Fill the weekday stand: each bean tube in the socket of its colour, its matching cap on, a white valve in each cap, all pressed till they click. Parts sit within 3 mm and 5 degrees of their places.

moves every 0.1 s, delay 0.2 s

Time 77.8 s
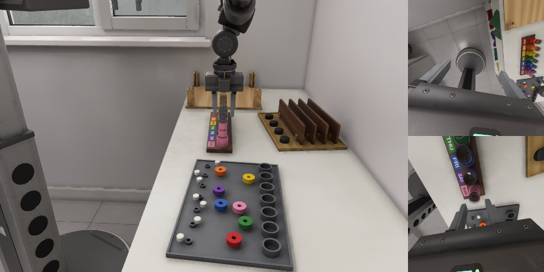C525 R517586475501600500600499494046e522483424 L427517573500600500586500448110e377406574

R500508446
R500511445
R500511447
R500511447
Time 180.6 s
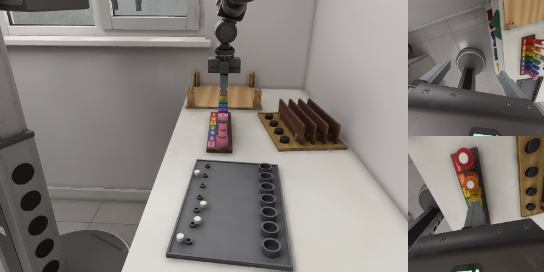C525 R519584525500600500600500494000e525490469 L427517573500600500586500448110e376406574

R493495454
R493502447
R492505445
R492504445
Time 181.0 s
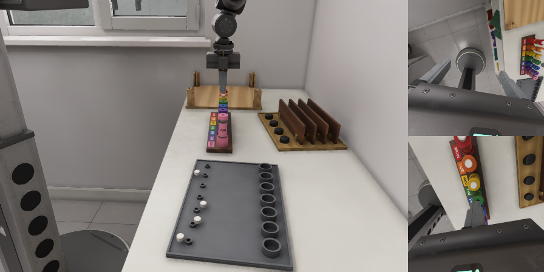C525 R517580510500600500600500494012e527486454 L427517573500600500586500448110e377406574

R492504447
R491504446
R491505445
R492506446
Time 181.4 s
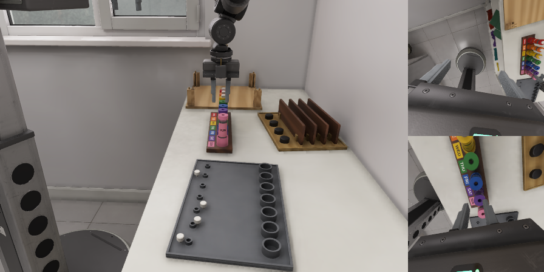C525 R514582488500600500600500494031e525482433 L427517573500600500586500448110e377406574

R493508446
R492511446
R492515448
R492517449
